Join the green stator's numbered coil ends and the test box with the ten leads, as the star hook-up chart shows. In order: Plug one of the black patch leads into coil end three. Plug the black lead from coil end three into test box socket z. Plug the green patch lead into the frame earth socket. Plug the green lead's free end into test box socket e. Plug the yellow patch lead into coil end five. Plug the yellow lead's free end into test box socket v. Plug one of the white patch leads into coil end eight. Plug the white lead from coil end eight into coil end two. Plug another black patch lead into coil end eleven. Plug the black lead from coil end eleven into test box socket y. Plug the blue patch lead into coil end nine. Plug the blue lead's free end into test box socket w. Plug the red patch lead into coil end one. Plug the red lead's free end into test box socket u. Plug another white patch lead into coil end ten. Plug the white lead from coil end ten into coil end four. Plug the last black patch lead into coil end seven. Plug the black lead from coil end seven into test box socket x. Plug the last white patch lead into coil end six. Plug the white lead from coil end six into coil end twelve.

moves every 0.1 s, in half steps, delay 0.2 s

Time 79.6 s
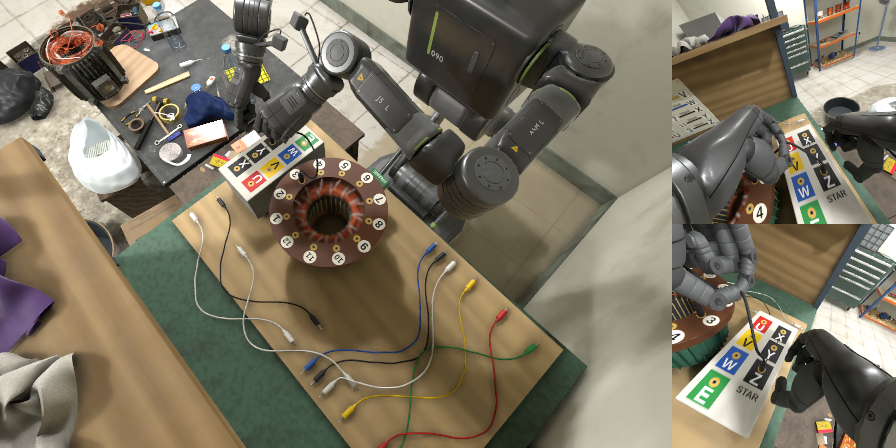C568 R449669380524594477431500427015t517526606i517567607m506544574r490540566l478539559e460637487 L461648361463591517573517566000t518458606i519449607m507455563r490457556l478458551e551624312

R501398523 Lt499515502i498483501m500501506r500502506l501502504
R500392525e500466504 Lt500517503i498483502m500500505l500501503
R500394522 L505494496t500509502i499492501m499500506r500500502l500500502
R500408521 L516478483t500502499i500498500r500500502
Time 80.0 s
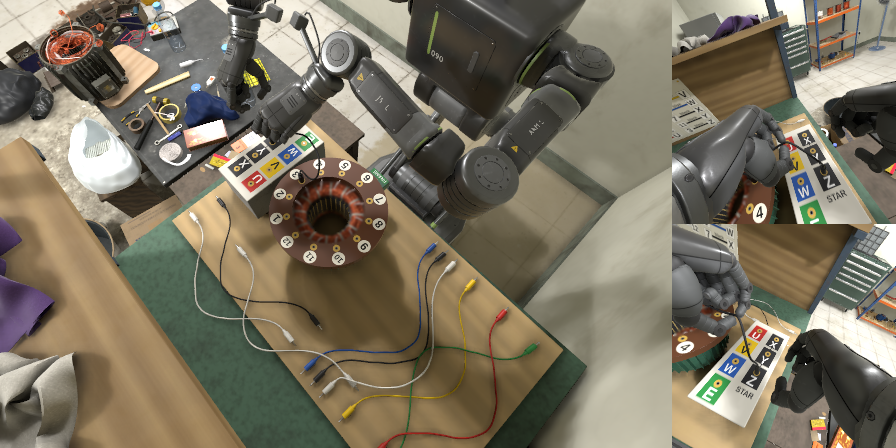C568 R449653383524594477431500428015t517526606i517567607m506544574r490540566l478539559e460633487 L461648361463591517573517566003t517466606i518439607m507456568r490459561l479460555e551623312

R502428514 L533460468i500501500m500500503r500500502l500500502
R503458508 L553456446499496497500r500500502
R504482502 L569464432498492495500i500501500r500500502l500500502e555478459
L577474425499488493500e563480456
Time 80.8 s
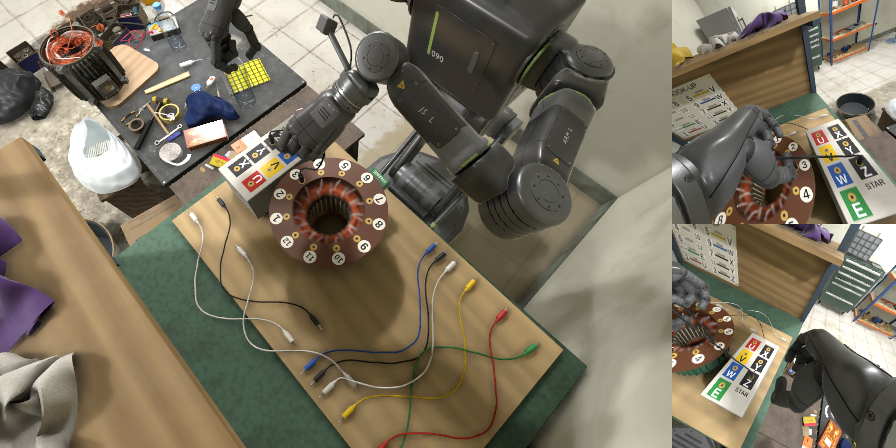C568 R448633388524594477431500427015t517526606i517567607m506544574r490540566l478539559e459626486 L478639343466593514569514571014t517474606i517432608m506457574r490459566l478461560e567619300

L595468405500486491500r499501497l498500496
L605456395499484493500r500502495l497499493
L511494501501502503500r500503493l496498491e483498507 B500500500
R519492494 Ll496497488
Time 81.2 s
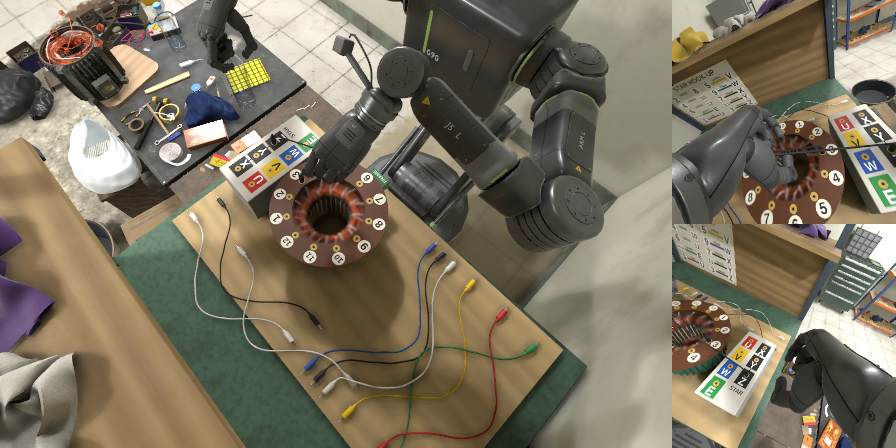C568 R445634390525594477431501428015t517526606i517567607m506544574r490540566l478539559e459626486 L490642333473596511564509576015t517474607i517432608m506457574r491459573l483463569e579620294

Lr499500491l496497488
Lr498499495l497499493
Ll497499493
L502486496l497498493
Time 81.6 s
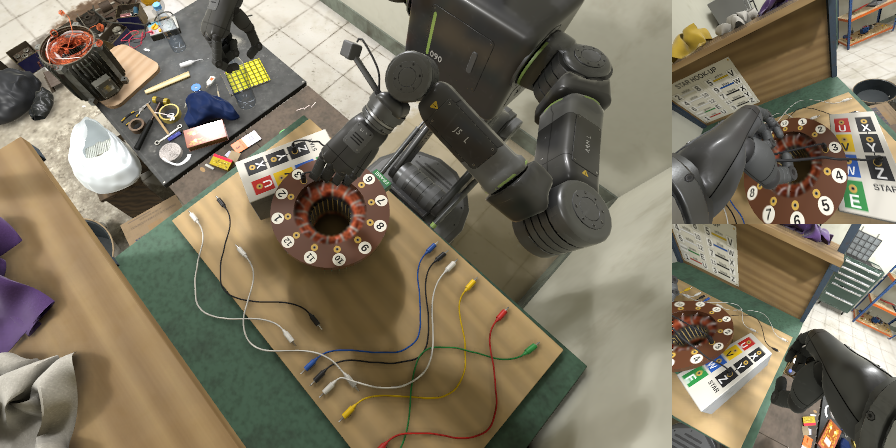C568 R449633388524594477431500427015t517526606i517567607m506544574r490540566l478539559e459626486 L491643333472595511565510576014t517474606i517432608m506457574r491460568l480461563e579620295

L506486497l497498494
L506488497
L505490496
L504490497
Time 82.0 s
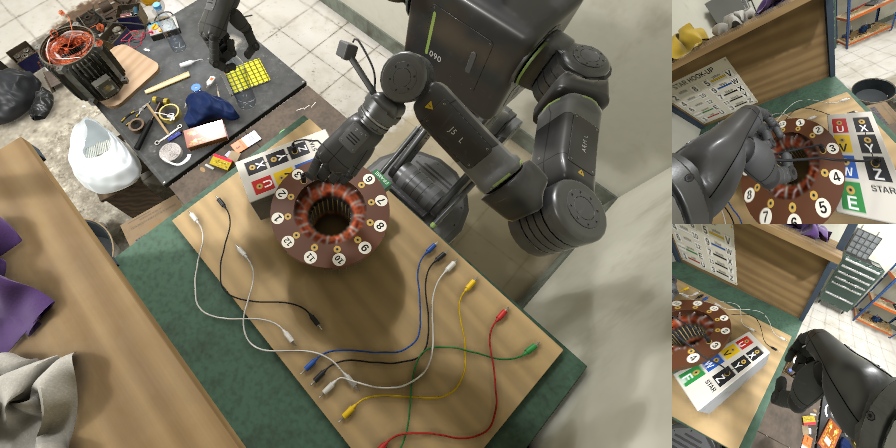C568 R447634389525594477431500428015t517526606i517567607m506544574r490540566l478539559e459626486 L490643333473596512565510575014t517474606i517432608m506457574r489459564l478460559e577620295

L504490497
L503490499
R504496500 L503492499r501501500
L503492499r501501501
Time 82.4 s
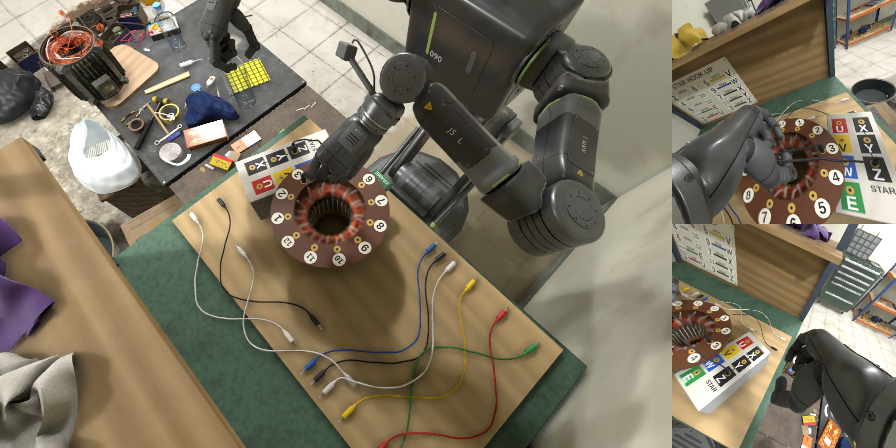C568 R447633389524594477431500428015t517526606i517567607m506544574r490540566l478539559e459626486 L489643334473595512565510575014t517474606i517432608m506457574r489459563l478460558e577621295

L503494499l499499497
R513504498493494501500 Lr501501502
R522512496485486503500 L504492497r501501502
R531520496477480506500 Lr501501503l499500498
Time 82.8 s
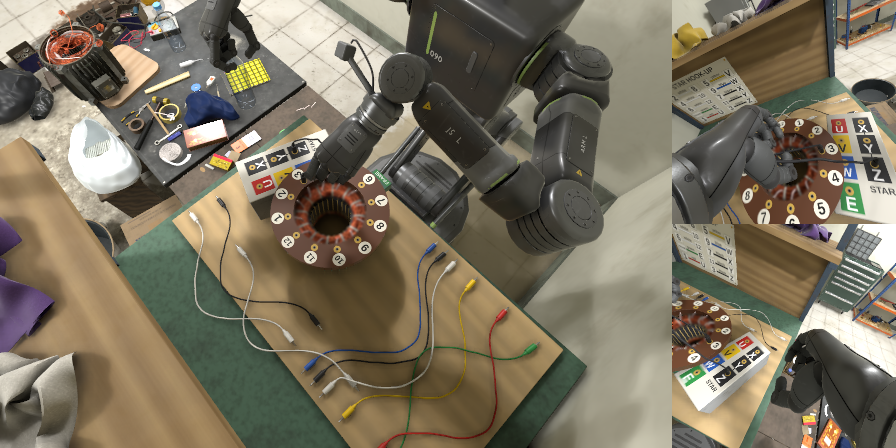C568 R447633389524594477431500428015t517526606i517567607m506544574r490540566l478539559e459626486 L489644334472595511565510575014t517474606i517432608m506457574r489459563l478460558e576621295

R536520496474478507500 Lr500501503l498499497
R538522497472476506500 Lr500501503l498499498
R537522494472476506500 Lr500501503l498499498
R535524494474478507500
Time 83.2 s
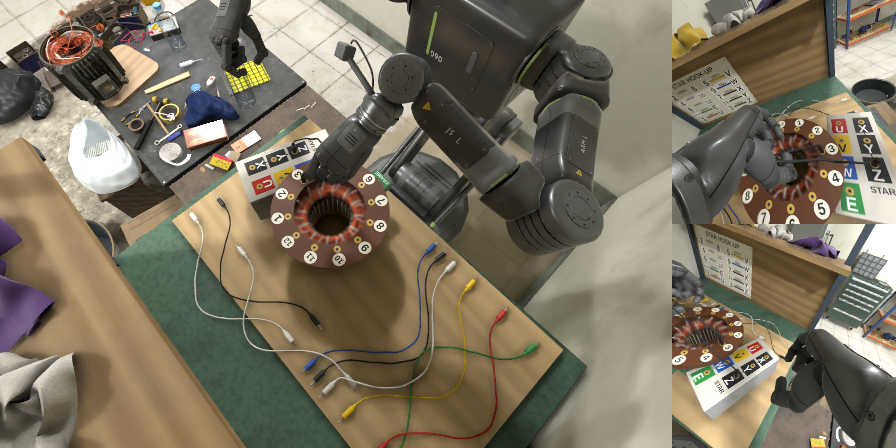C568 R452637388525591467440488421015t517526606i517567607m506544574r490540566l478539559e463630494 L489644334473595511565510575014t517474606i517432608m506457574r490460565l478460558e576621295

R537524494474476507500 Ll499500498
R537524494472476506500
R535522494472476506500
R534522495475478505500 Ll499500498
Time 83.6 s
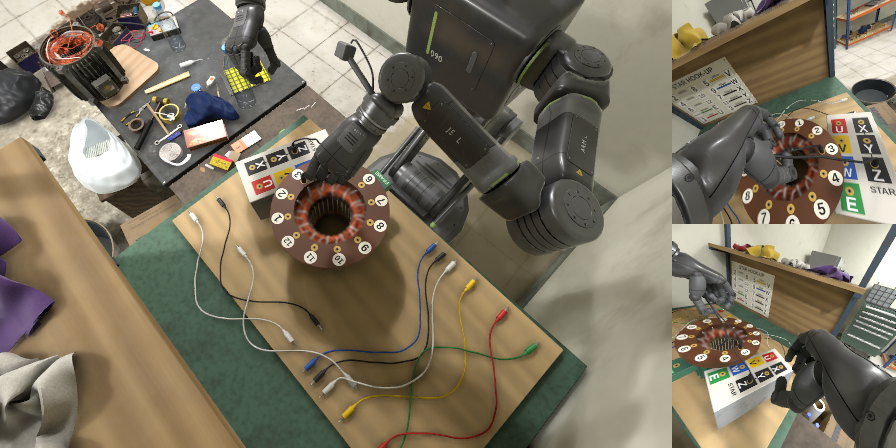C568 R459642386528585455455470416015t517526606i517567607m506544574r490540566l478539559e468632503 L489644334472595512565510575014t517474606i517432608m506457574r490460567l478460559e576621295

R530520495477480506500
R522514496482486504500
Ll500501498
Lr499500500l500501499
